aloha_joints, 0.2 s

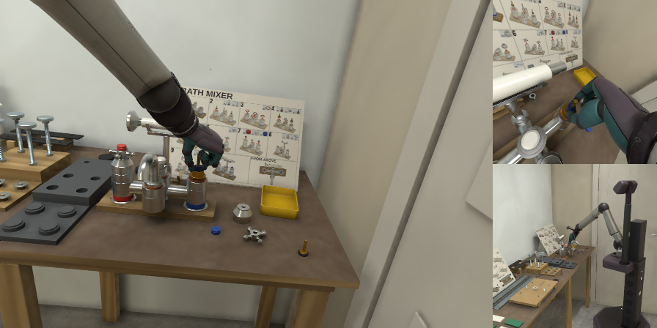R joints -10 28 -11 100 -39 17 84, 641 -12 131, 23 20 -95, 74 -67 4, 7, tips 15 30 124, 15 61 125, 6 44 72, -10 40 63, -21 39 57. Torso joints 604. Base. Camera 35 -284 407, 90 23 -36, 29 -95 12
[-0.182, 0.482, -0.200, 1.745, -0.681, 0.290, 1.473, 0.08, 0.015, 0.030, 0.124, 0.015, 0.061, 0.125, 0.006, 0.044, 0.072, -0.010, 0.040, 0.063, -0.021, 0.039, 0.057, 0.604, 0.000, 0.000, 0.000]

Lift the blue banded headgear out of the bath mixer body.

[0.225, 0.487, 0.210, 1.738, -0.571, 0.219, 1.019, 0.00, 0.015, 0.039, 0.122, 0.016, 0.051, 0.122, 0.006, 0.044, 0.069, -0.010, 0.040, 0.061, -0.020, 0.040, 0.055, 0.604, 0.000, 0.000, 0.000]
